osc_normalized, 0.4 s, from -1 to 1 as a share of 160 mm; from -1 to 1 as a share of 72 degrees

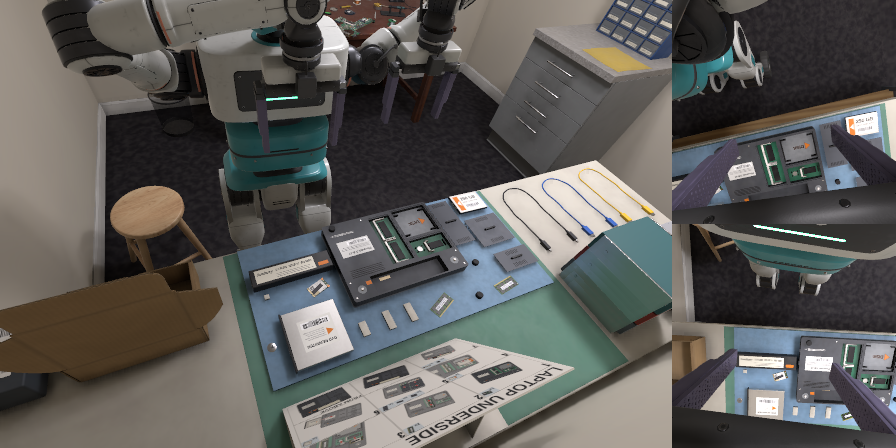R 304 6 1191, 0 0 -100, 0 100 0, 128. L 210 307 1163, 0 0 -100, 0 100 0, 128. Base. Camera 859 -126 1631, -58 25 -77, 28 95 9

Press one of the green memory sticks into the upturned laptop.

[0.000, 0.000, 0.000, 0.000, 0.000, 0.000, -1.00, 0.000, 0.000, 0.000, 0.000, 0.000, 0.000, -1.00, 0.057, 0.000, 0.000]
